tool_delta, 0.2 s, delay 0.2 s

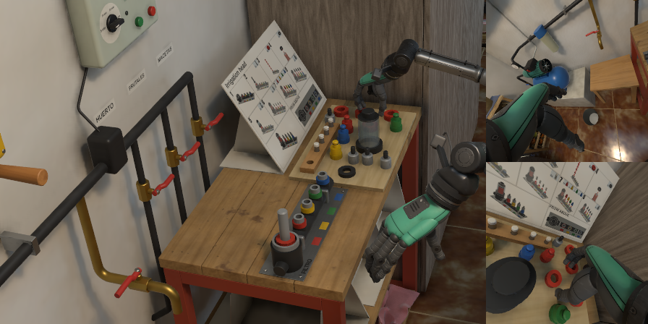R 240 1129 1979, -3 100 0, -69 -2 72, 53, tips 15 13 125, 24 80 125, 7 81 126, -10 40 66, -21 39 60. L 178 895 1040, 0 100 0, 99 0 15, 96, tips 15 12 123, 21 -106 124, 4 -106 125, -13 -107 122, -28 -104 102. Base. Camera 1970, -6 54 84, 99 11 0

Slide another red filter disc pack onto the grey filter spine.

R501500544t500501500i500499500m500500500r500500500l501500499 L500500500
